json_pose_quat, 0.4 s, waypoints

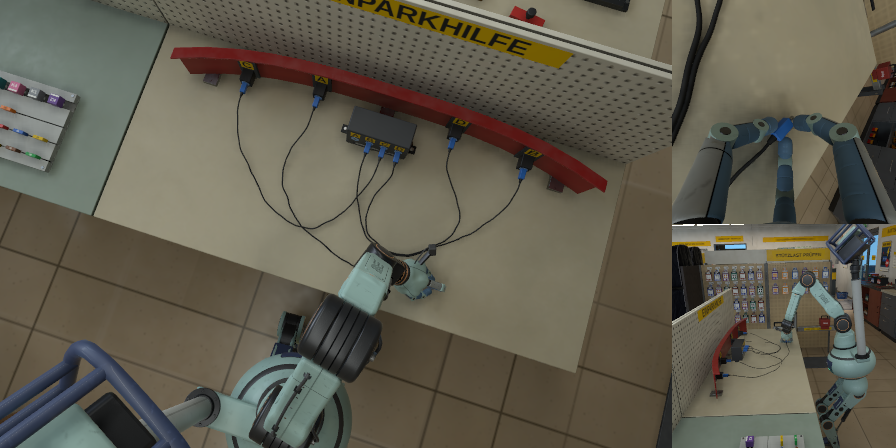R 349 -253 18, 2 -69 -73, -87 -37 33, 21, tips 0 -17 145, 18 10 146, -15 11 146. Base. Camera 275 -9 1193, 13 4 -99, 30 -95 0
{"arm": {"position": [0.349, -0.253, 0.018], "rotation": [0.315, 0.804, -0.466, 0.194], "gripper": 0.021, "thumb": [0.000, -0.017, 0.145], "index": [0.018, 0.010, 0.146], "middle": [-0.015, 0.011, 0.146]}, "base": [0.000, 0.000, 0.000]}

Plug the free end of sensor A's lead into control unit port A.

{"arm": {"position": [0.348, -0.254, 0.015], "rotation": [0.316, 0.804, -0.465, 0.192], "gripper": 0.012, "thumb": [0.000, -0.015, 0.147], "index": [0.011, 0.006, 0.147], "middle": [-0.013, 0.008, 0.146]}}
